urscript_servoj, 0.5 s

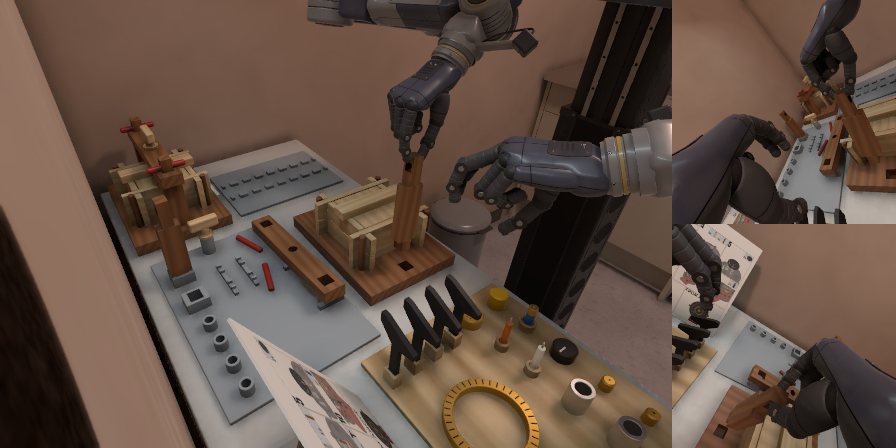R joints 25 98 -79 128 58 -99 101, 390 -34 250, 14 9 -99, 99 -1 14, 6, tips 15 32 124, 15 61 125, 7 45 63, -10 42 56, -22 42 51. L joints 70 50 -60 120 88 -71 -23, 423 134 256, 25 -39 -89, -48 74 -46, 58, tips 15 -10 125, 23 -83 126, 6 -83 126, -10 -40 66, -21 -39 60. Torso joints 584. Base. Camera 808 403 549, -43 -68 -59, -85 53 0
servoj([0.4352, 1.7111, -1.3753, 2.2421, 1.0115, -1.7295, 1.7676]) # right
rq_move(239) # right
set_thumb([0.015, 0.032, 0.124]) # right
set_index([0.015, 0.061, 0.125]) # right
set_middle([0.007, 0.045, 0.063]) # right
set_ring([-0.010, 0.042, 0.056]) # right
set_little([-0.022, 0.042, 0.051]) # right
servoj([1.2213, 0.8715, -1.0474, 2.0991, 1.5427, -1.2442, -0.3933]) # left
rq_move(102) # left
set_thumb([0.015, -0.010, 0.125]) # left
set_index([0.023, -0.083, 0.126]) # left
set_middle([0.006, -0.083, 0.126]) # left
set_ring([-0.010, -0.040, 0.066]) # left
set_little([-0.021, -0.039, 0.060]) # left
set_torso([0.584])
set_base([0.000, 0.000, 0.0000])

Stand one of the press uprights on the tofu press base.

servoj([0.4095, 1.6372, -1.5420, 2.2938, 0.8505, -1.6947, 1.8811]) # right
rq_move(255) # right
set_thumb([0.017, 0.054, 0.116]) # right
set_index([0.019, 0.039, 0.116]) # right
set_middle([0.007, 0.045, 0.062]) # right
set_ring([-0.011, 0.042, 0.057]) # right
set_little([-0.021, 0.041, 0.051]) # right
servoj([1.2235, 0.8681, -1.0497, 2.0998, 1.5414, -1.2441, -0.3960]) # left
rq_move(101) # left
set_index([0.023, -0.084, 0.126]) # left
set_torso([0.585])
